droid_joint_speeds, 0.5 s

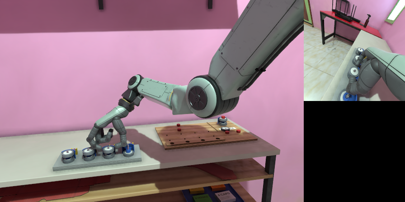R joints 61 31 63 40 -87 -57, 487 -433 41, 1 26 -97, 100 1 1, 25, tips 23 25 129, 23 87 130, 8 52 86, -14 48 76. Torso joints 646. Base. Camera 385 254 378, -9 -97 -23, -99 10 -4

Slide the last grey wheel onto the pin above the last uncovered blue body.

[0.16, -0.14, 0.41, -0.03, -0.16, 0.20, 0.78, 0.000, 0.000, 0.000, 0.000, 0.000, 0.000, 0.000, 0.000, 0.005, 0.000, 0.000, 0.004, 0.000, 0.000, 0.000, 0.000]
